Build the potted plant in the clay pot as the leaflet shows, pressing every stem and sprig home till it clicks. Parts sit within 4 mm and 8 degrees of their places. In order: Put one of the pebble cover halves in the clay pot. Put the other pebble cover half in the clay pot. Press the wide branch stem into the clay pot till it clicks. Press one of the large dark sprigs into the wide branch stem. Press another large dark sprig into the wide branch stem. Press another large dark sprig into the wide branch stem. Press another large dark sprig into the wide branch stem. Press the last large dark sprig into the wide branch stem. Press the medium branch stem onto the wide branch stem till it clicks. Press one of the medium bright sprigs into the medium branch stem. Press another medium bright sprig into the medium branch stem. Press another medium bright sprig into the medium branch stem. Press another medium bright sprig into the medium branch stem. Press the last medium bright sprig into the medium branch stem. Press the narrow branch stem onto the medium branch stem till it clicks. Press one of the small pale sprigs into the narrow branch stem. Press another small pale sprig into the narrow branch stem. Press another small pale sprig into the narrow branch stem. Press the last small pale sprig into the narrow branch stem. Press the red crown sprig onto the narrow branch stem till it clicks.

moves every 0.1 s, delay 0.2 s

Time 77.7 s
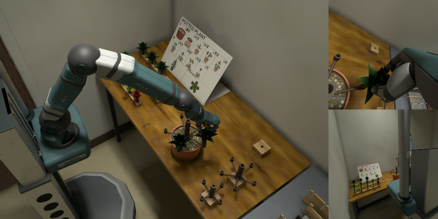C550 R542748427498600493599502510016t516524624i515566625m507545562e438649424

R500507500
R499507500
R500509500
R500512500
R500514500
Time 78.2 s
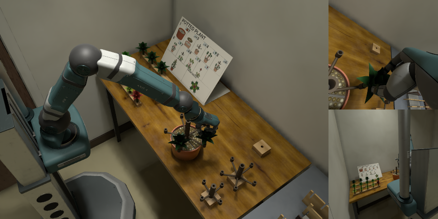C550 R541750427499600490599502513016t516525624i515566625m507545562e440650424

R500513500
hold
hold
R500507500
R500502500
R500499500
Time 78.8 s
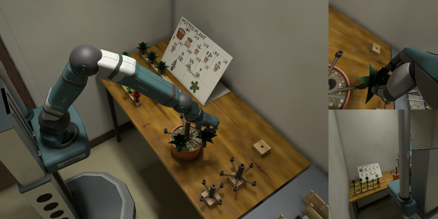C550 R542750427500600490599502513016t516525624i515566625m507545562e440650424

R500498500
R500497500
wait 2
Rt502522494i504478493
Rt501500500i500499500
R500498500t500498500i500502500
Rt500497500i500504500
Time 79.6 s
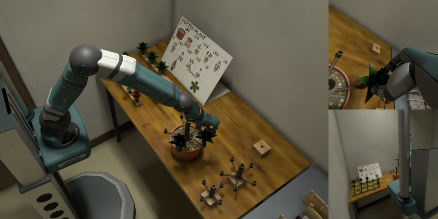C550 R542750427499600490599502513017t516523624i516566625m507545562e439649424

Rt500491499i500510500m500499503
Rt500488500i500515500m500499506
Rt500492500i500509500
Rt499498500m500500506
Rt499502500i500499500m500500506
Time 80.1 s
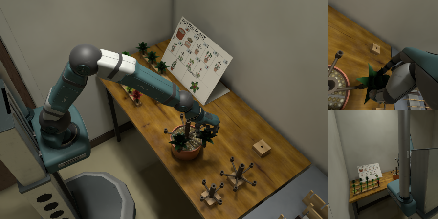C550 R542750427499600490599503513035t516512624i515580625m507544566e439649424

hold
Rm499500503
hold
Rm500500501
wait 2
R500487500t500495500i500506500
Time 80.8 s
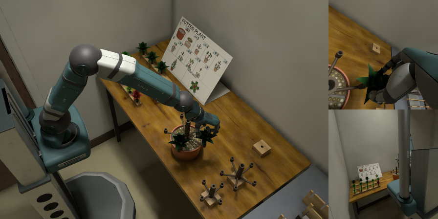C550 R542750427499600490599503513034t515513624i515580625m506544574e439649424

R500475501
R497473506500499500500
R495478513500497500500i500501500
R493487523500495500500
R489494534501494500500
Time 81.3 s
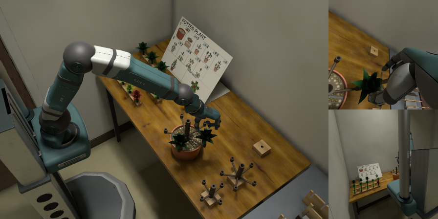C550 R541740429499600490599503514041t515508624i515586625m506544574e435647425

R485499543501493500500
R483502549501492500500
R483506552502491500500
R483507553502491500500
R482508553502491501500
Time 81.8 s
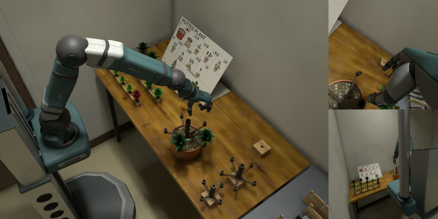C550 R534739449500600491596502527042t515508624i515586625m506544574e430645429

R482509553502492501500
R483510553502492500500
R482511553502492500500
R482511553502492501500
R482512552502492501500
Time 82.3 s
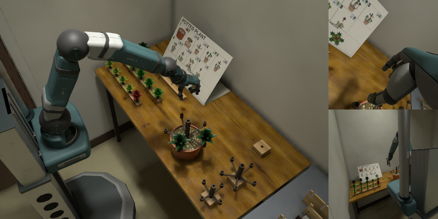C550 R525743477501600494590501543042t515508624i515586625m506544574e429645436

R482512552502492501500
R481512553502492500500
R482512552503493500500
R482513552502493501500
R482514552502493501500
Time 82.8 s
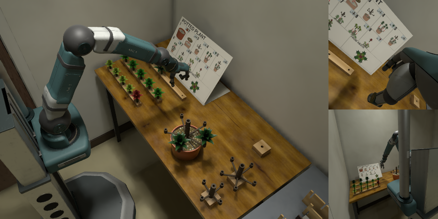C550 R515750504501600498583501556042t515508624i515586625m506544574e431648446

R482514552502493501500
R482514551502493501500
R482515551502493501500
R482515550502494501500
R482515550502494500500
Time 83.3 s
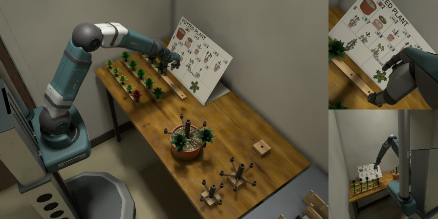C550 R506757531498600500575501566042t515508624i515586625m506544574e434654458

R483515548502494500500
R484516545501495500500
R486515539501495500500
R488513533501496500500
R490511525501497500500
